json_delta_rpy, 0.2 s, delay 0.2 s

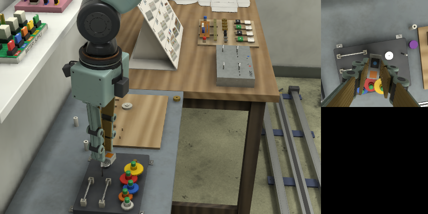R 773 44 116, 7 -4 -100, -29 -96 2, 27. Base. Camera 542 871 759, 9 -84 -53, -99 -10 0

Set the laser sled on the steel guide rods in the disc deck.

{"arm": {"position": {"x": 2.4, "y": 13.6, "z": -11.4}, "rotation": {"roll": -0.2, "pitch": -0.2, "yaw": 3.9}, "grip": 0.00}}
